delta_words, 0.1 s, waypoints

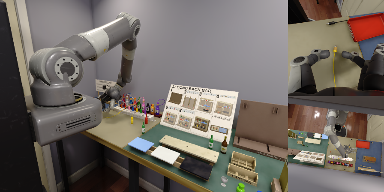R -282 343 954, -54 79 -28, -59 -12 80, 33, tips 0 -29 158, 30 122 159, 0 26 160, -30 124 157. Base. Camera 1275, 0 25 97, 100 -1 0

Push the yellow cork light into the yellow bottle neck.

R left 17 down 38 near 5 tipnear 3 cw 6 tipleft 5 close 1t500500500i500503497m500500500r500500500 B500500500
